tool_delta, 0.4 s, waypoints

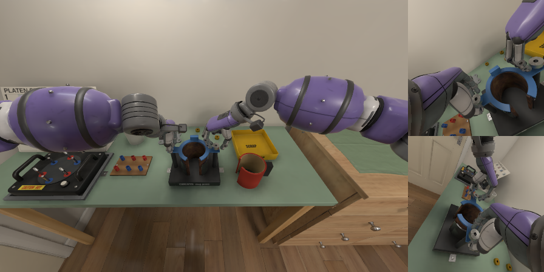R 45 350 341, 1 100 0, -95 1 30, 28, tips 15 26 124, 24 68 125, 6 69 125, -10 44 56. L -116 350 338, 0 100 -1, 2 0 -100, 27, tips 15 -26 123, 23 -69 125, 6 -67 125, -10 -42 56. Base. Head 0 42. Camera 1304, 0 67 74, 100 0 0

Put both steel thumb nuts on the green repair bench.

R502501500500501576502t500499500i500501500m500501500r500496508 L498500501500499577503t500501500i500500501m500498501r500501507 B500500500
